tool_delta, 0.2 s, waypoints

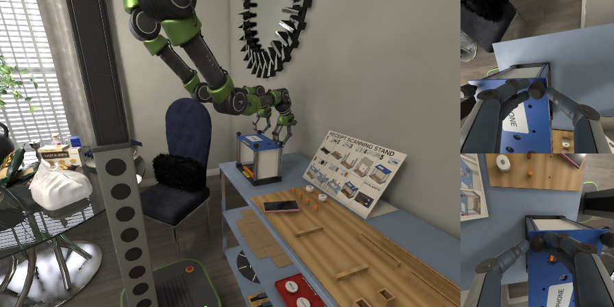R 261 351 1130, -16 98 -8, -89 -18 -43, 23, tips 0 -21 146, 12 20 146, -12 19 147. L 181 351 1366, -19 98 -2, 97 19 12, 23, tips 0 21 145, 12 -20 147, -12 -19 147. Base. Camera 582, -1 34 94, 100 2 0

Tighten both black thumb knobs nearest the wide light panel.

R500500499500500501482t500504500i500495500m500494499 L500500501500500500495t500497500i500505500m500503500 B500500500
